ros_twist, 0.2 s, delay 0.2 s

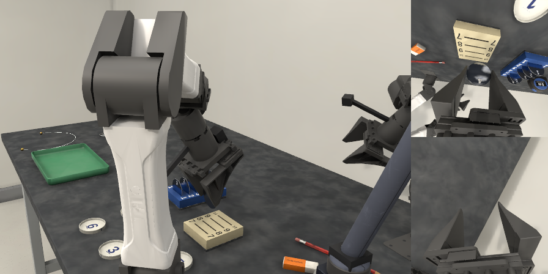R 313 -312 915, 61 13 -79, 68 -60 42, 75. L 283 100 886, 8 -51 -86, 99 13 2, 50. Camera -350 422 1241, 85 -43 -31, -44 -90 1

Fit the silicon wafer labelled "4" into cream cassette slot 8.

right_twist: {linear: {x: 0.000, y: 0.000, z: 0.000}, angular: {x: 0.00, y: 0.00, z: 0.00}}
right_gripper: {position: 0.075}
left_twist: {linear: {x: -0.017, y: 0.010, z: -0.035}, angular: {x: 0.01, y: 0.01, z: 0.00}}
left_gripper: {position: 0.049}
